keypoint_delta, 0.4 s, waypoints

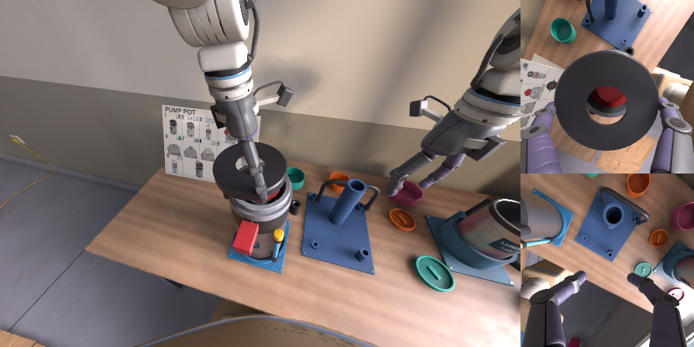R 292 264 214, 0 100 0, 97 0 24, 61, tips 0 -39 146, 0 38 146. L -20 244 252, 12 99 3, 30 -1 -95, 126, tips 0 79 143, 0 -80 142. Base. Camera 594, 0 73 68, 100 0 0

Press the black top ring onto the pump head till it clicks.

R500500500504500501495500499t500501500i500500500 L518530499497500496511501500t500466508i500552508 B500500500
